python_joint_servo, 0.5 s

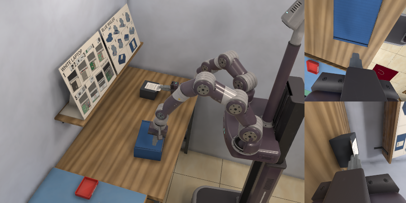R joints 43 63 58 43 -38 -69 -80, 550 -475 880, 98 -14 -13, 13 -2 99, 0. L joints -7 35 20 92 -2 25 -81, 505 136 961, 13 0 -99, -99 -1 -13, 0. Torso joints 775. Base. Camera 378 1297 2174, 10 -77 -62, -99 -16 4
right.servo_j([0.754, 1.095, 1.007, 0.751, -0.656, -1.204, -1.393])
right.gripper.move(0.000)
left.servo_j([-0.124, 0.608, 0.355, 1.603, -0.032, 0.441, -1.407])
left.gripper.move(0.000)
torso.move(0.775)
base.move(0.000, 0.000, 0.000)

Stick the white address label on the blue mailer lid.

right.servo_j([0.765, 0.814, 1.105, 0.942, -0.680, -1.171, -1.388])
left.servo_j([-0.124, 0.606, 0.354, 1.604, -0.033, 0.442, -1.407])
